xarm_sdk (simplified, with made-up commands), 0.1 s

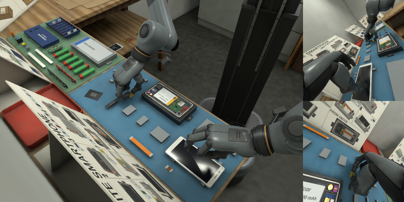R 481 -311 15, 0 1 -100, 86 -51 0, 3, tips 17 31 107, 25 58 109, 6 44 71, -13 40 63. L 596 -2 74, 9 -33 -94, -25 91 -34, 60, tips 17 -8 124, 27 -84 125, 6 -85 124, -13 -41 67. Camera 934 34 604, -58 -33 -74, -49 87 -1
right.set_servo_cartesian([481.4, -310.7, 14.5, -179.8, -0.4, 59.1])
right.set_gripper_position(26)
right.move_thumb(17.0, 31.5, 107.5)
right.move_index(24.9, 57.8, 108.7)
right.move_middle(5.6, 44.0, 71.5)
right.move_ring(-13.2, 40.2, 63.5)
left.set_servo_cartesian([595.6, -2.3, 73.6, -160.1, 0.3, -164.5])
left.set_gripper_position(533)
left.move_thumb(16.7, -8.3, 124.0)
left.move_index(27.0, -84.5, 124.7)
left.move_middle(5.6, -85.4, 124.3)
left.move_ring(-13.1, -40.6, 66.8)

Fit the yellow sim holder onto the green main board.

right.set_servo_cartesian([480.6, -304.4, 44.4, -179.8, -0.4, 60.1])
right.set_gripper_position(1)
right.move_thumb(17.3, 33.6, 106.4)
right.move_index(24.9, 56.0, 107.9)
right.move_middle(5.6, 44.0, 70.4)
right.move_ring(-13.2, 41.2, 62.5)
left.set_servo_cartesian([595.6, -2.1, 73.7, -160.1, 0.3, -164.5])
left.set_gripper_position(535)
left.move_thumb(17.1, -7.7, 124.0)
left.move_index(27.1, -84.7, 124.7)
left.move_middle(5.6, -85.8, 124.5)
left.move_ring(-13.1, -40.7, 66.8)
